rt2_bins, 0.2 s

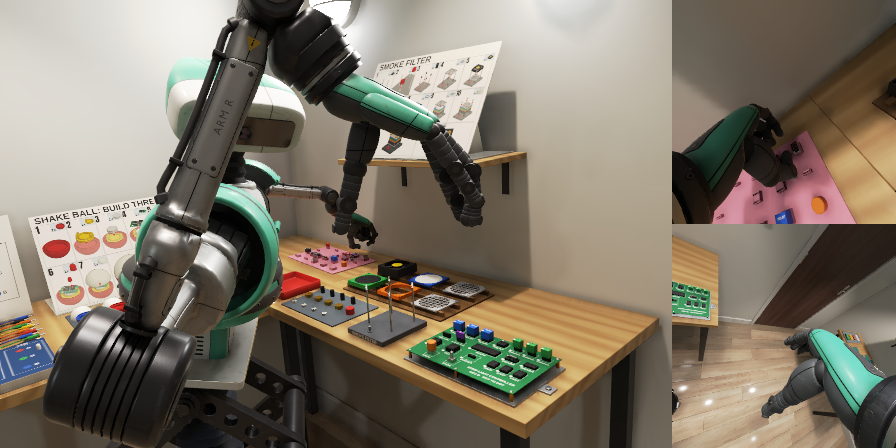R 300 -434 384, 0 -1 -100, 100 0 0, 96, tips 15 -12 123, 21 106 124, 4 106 125, -13 107 122, -28 104 102. L 367 692 44, 2 0 -100, -86 -50 -2, 14, tips 18 -27 106, 17 -67 107, 6 -44 74, -10 -40 66, -22 -39 60. Base. Camera 216 -901 486, 4 98 -21, 99 -6 -9

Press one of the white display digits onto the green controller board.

0 128 128 128 128 128 128 0 128 128 128 128 128 128 128 128 128 128 128 128 128 128 128 129 128 118 128 128 128 218 128 128 128 128 128 128 128 128 128 128 128 128 128 128 128 128 128 128
